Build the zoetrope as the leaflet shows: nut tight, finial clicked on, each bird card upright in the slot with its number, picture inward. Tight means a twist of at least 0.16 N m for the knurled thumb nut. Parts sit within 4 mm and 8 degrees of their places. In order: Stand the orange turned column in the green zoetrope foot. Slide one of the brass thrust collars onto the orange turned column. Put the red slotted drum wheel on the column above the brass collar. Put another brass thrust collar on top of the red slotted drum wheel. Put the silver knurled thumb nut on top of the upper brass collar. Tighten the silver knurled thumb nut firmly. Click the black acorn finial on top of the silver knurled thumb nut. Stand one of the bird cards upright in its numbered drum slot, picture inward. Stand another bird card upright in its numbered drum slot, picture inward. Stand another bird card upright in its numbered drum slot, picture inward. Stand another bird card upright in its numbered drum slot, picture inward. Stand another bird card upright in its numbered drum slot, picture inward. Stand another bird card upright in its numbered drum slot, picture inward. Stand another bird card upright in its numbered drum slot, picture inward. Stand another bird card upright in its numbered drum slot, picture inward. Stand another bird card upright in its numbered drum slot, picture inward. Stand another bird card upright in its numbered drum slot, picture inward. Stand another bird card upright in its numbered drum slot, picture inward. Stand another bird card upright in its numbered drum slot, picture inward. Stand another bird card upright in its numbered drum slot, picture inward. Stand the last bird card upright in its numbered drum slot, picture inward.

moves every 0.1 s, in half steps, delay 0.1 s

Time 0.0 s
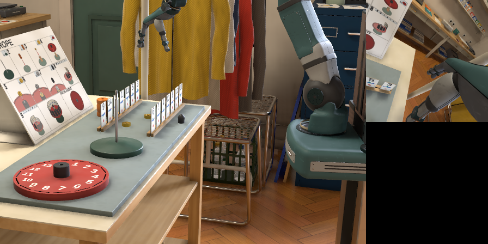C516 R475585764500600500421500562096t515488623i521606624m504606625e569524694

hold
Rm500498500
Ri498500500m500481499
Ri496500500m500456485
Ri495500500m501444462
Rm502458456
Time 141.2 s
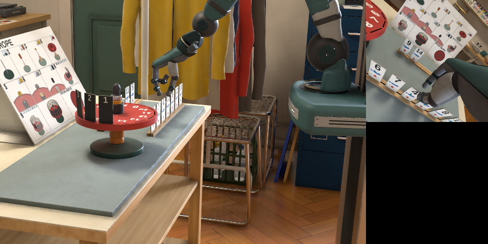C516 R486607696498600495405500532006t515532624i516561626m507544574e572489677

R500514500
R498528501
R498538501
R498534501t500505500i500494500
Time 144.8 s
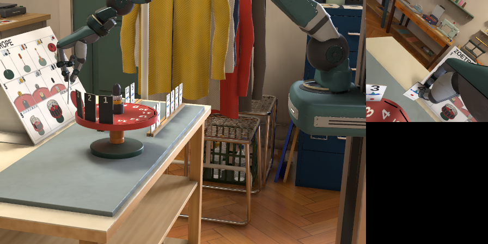C516 R427586638492598485400492504000t515539624i517552626m507544569e542507661

R537508480
R524506496
hold
R499500498500500500500
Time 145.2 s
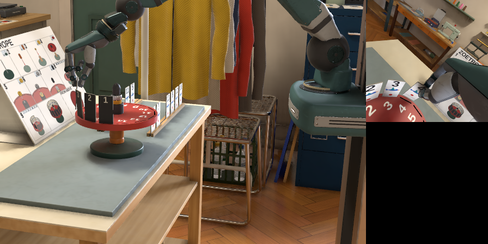C516 R432587635491598483400491503000t515539624i517552626m507544569e545504660

R500500500
hold
R501504502498502494500
R500508500497504491500
R500510500497506491500
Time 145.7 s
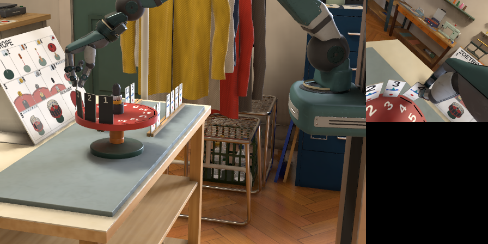C516 R432588635492598483400492504000t515539624i517552626m507544569e545504660

R501508502497504492500
R501508504
R501508502
R501510502
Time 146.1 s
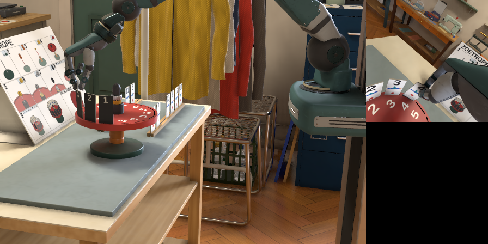C516 R432590635496598482400498507000t515539624i517552626m507544569e544506660

R501508502
hold
R500502500500500500500
hold
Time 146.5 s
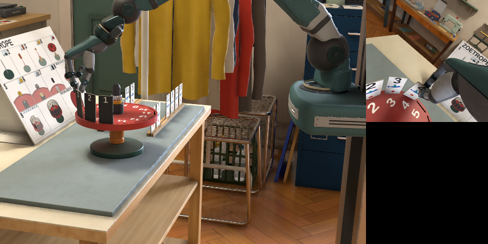C516 R432591635496598482400498507000t515539624i517552626m507544569e543506660

hold
hold
hold
R499502496499500498500
R498506490
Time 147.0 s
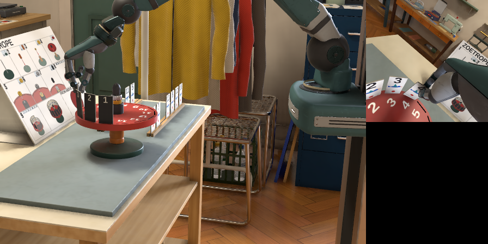C516 R432591635496598482400498507000t515539624i517552626m507544569e543506660

R498508484501498497500
R499508479503494497500
R502504470508486497500
R504502458513478500500
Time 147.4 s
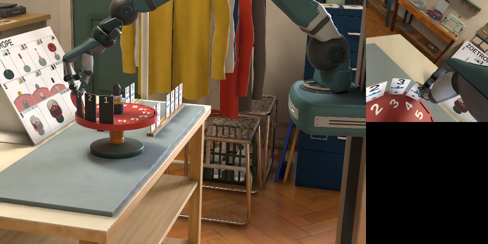C516 R432593632499598483400500504000t515539624i517552625m507544569e541508658

R510500450515472501500
R514500450515470501500
R518500451516470503500
R522502456514472503500
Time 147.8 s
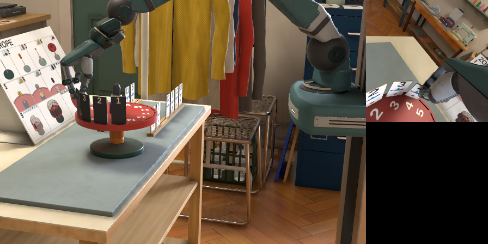C516 R434593624501600492401500487000t514539624i517552626m507544569e541509655

R521500465511478502500t502505499i500496499m500500499
R515500476507484502500t502504499i501497499
R508500487t501501500i500499500m500499500
Rt500499500i500501500m500500501
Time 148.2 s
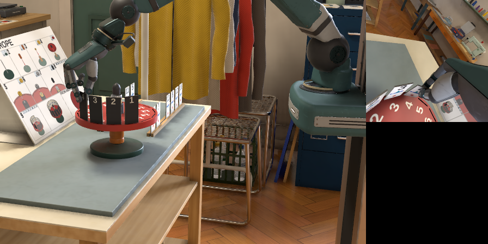C516 R438593617500600501405500470000t514539624i517553626m507544568e543508652

R502498499500500500500t500496500i499503500
R500500500t500494500i499507501
Rt501493499i499511499m500500502
Ri499511499m500500503
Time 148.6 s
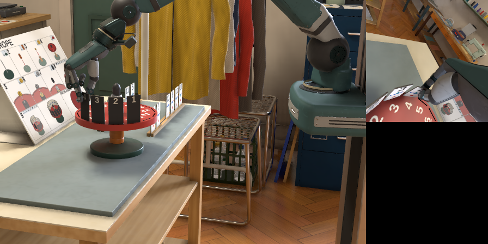C516 R438593616500600501405500469000t514534625i516554626m507544569e543508652

Rt501499500i499505499m500500504
Ri500502500
Ri500499500
hold
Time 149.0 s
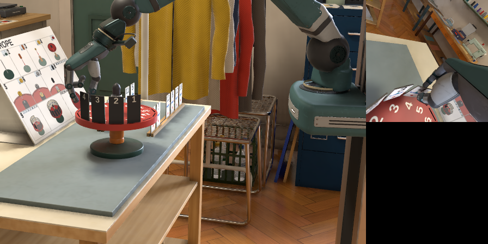C516 R438593616500600501405500469007t515531624i515562626m507544573e543508652

R500496500t500501500m500500501
R500482500
R501466504
R505450526500502500500
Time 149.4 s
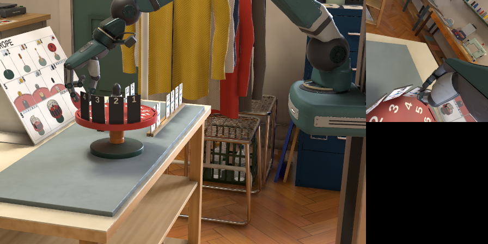C516 R438590616500600501405500469005t515533624i516561625m507544574e544507653

R508444552502506499500
R513460583502510499500
R516484603503514501500
R518498615503516501500
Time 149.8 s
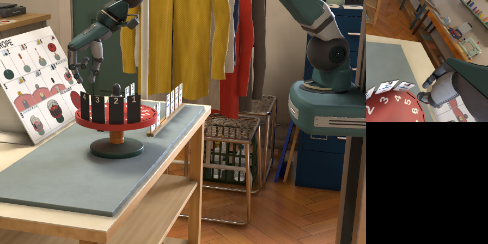C516 R440581629499600502403500475005t515533624i516561625m507544574e550501659

R517502619504516501500
R517506619504516499500
R517510619504516501500
R517516617504516501500
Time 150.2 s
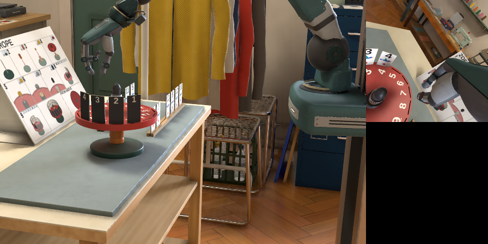C516 R444582649499600504401500484005t515533624i516561625m507544574e554497665

R517522617504516501500
R517530617504518499500
R517532617504518499500
R519532617504518499500
